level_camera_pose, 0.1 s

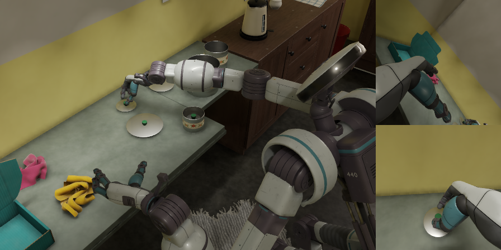R -305 1156 1583, -44 87 -22, -49 -3 87, 18, tips 21 31 153, 23 86 154, 9 54 92. L -206 892 847, -21 20 96, 97 -6 22, 119, tips 21 13 152, 30 -130 154, 6 -130 154. Base. Camera 1205, 0 64 77, 100 0 0
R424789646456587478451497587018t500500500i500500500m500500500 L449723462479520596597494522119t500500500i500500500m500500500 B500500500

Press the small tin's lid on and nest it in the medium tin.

R424793646456587478451497587019t500499500m499500500
